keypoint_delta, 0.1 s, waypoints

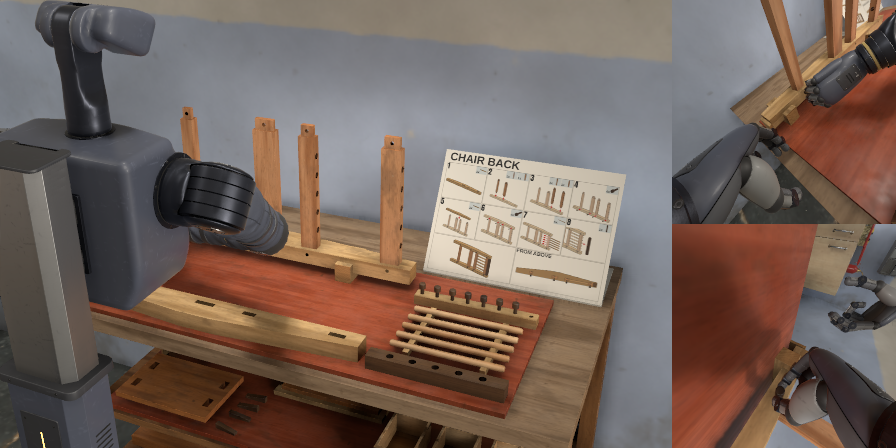R -386 941 1895, 44 46 77, -90 18 40, 3, tips 16 34 124, 16 58 126, 7 45 63, -10 43 56, -22 41 51. L -597 909 1883, 17 97 -20, -76 0 -65, 55, tips 15 -12 125, 23 -81 126, 6 -82 126, -10 -41 66, -21 -39 60. Base. Camera 1000, 0 43 90, 100 1 0

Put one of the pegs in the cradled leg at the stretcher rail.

R503500505497501501505500497t501516495i502484494r500500500l501498501 L501500499495501499503502504t500500500i500501500m500500500r500500500l500500500 B500500500
